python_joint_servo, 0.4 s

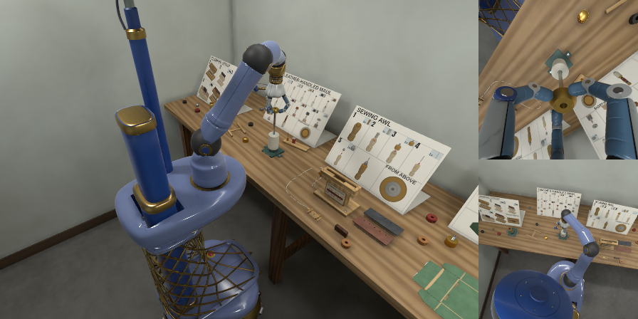R joints 33 31 64 100 -29 68 25, 488 117 1033, 0 2 -100, 97 26 1, 33, tips 0 -18 130, 25 11 132, -26 12 132. Torso joints 534. Base. Camera -328 -789 1659, 45 67 -60, 82 -57 -3
arm.servo_j([0.573, 0.543, 1.123, 1.744, -0.514, 1.180, 0.432])
arm.gripper.move(0.033)
arm.move_thumb(0.000, -0.018, 0.130)
arm.move_index(0.025, 0.011, 0.132)
arm.move_middle(-0.026, 0.012, 0.132)
torso.move(0.534)
base.move(0.000, 0.000, 0.000)

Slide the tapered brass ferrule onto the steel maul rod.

arm.servo_j([0.555, 0.563, 1.082, 1.812, -0.554, 1.081, 0.463])
arm.gripper.move(0.018)
arm.move_thumb(0.000, -0.017, 0.129)
arm.move_index(0.015, 0.010, 0.128)
arm.move_middle(-0.016, 0.011, 0.128)
